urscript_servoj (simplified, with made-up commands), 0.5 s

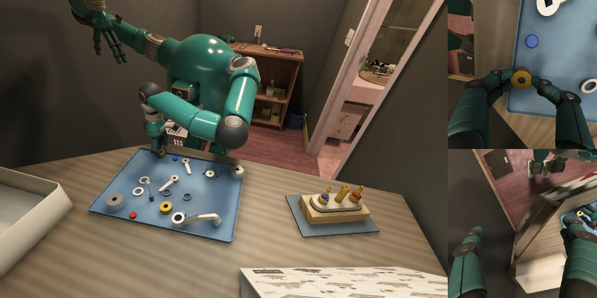R joints 114 88 -46 126 133 -111 -14, 291 -241 310, 0 0 -100, 0 100 0, 126, tips 0 -75 146, 12 74 147, -12 74 147. L joints 86 46 -63 122 -98 97 122, 367 69 32, 1 0 -100, 87 50 1, 27, tips 0 23 145, 12 -22 147, -12 -22 146. Torso joints 447. Base. Camera 753 580 545, -67 -39 -63, -55 83 7
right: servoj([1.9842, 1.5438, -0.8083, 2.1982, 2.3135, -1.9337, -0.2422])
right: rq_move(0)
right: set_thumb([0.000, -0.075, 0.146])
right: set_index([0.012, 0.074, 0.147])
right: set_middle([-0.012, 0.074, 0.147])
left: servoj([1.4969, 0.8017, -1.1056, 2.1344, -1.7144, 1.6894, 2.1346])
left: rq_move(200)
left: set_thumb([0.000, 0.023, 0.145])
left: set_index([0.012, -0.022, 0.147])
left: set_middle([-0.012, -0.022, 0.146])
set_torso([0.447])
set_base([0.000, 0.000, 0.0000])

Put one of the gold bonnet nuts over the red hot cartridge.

left: servoj([1.5353, 0.8105, -1.0682, 2.1397, -1.6549, 1.7197, 2.1445])
left: rq_move(230)
left: set_thumb([0.000, 0.013, 0.143])
left: set_index([0.012, -0.014, 0.145])
left: set_middle([-0.012, -0.014, 0.145])
